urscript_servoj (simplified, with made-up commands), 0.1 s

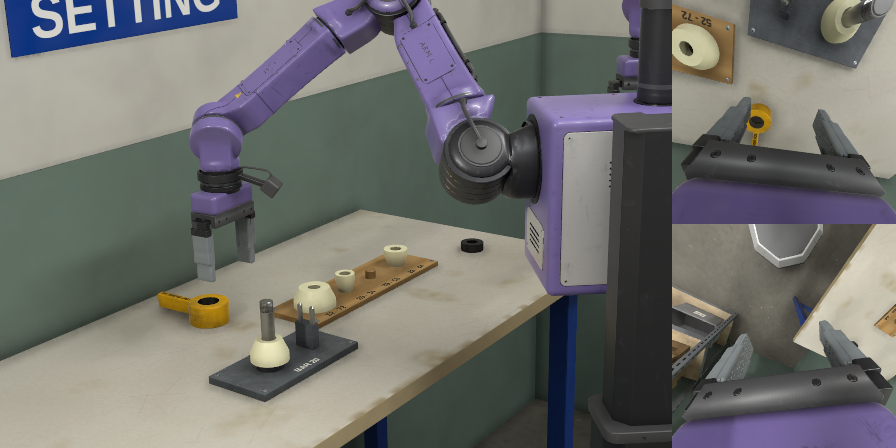R joints 144 35 68 119 103 99 -138, 350 -77 283, 0 0 -100, 0 100 0, 94. L joints 141 13 -74 113 60 -62 -30, 212 616 132, -1 0 -100, -82 57 0, 88. Torso joints 721. Base. Camera -1397 468 697, 95 -1 -30, -3 -100 -4
right: servoj([2.5161, 0.6078, 1.1933, 2.0717, 1.8047, 1.7280, -2.4106])
right: rq_move(0)
left: servoj([2.4656, 0.2247, -1.2923, 1.9651, 1.0523, -1.0772, -0.5173])
left: rq_move(17)
set_torso([0.721])
set_base([0.000, 0.000, 0.0000])

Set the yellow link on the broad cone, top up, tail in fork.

right: servoj([2.5161, 0.6065, 1.1935, 2.0705, 1.8053, 1.7294, -2.4113])
left: servoj([2.3454, 0.3212, -1.1657, 1.7451, 1.0905, -1.0965, -0.3024])
set_base([0.000, 0.000, 0.0004])
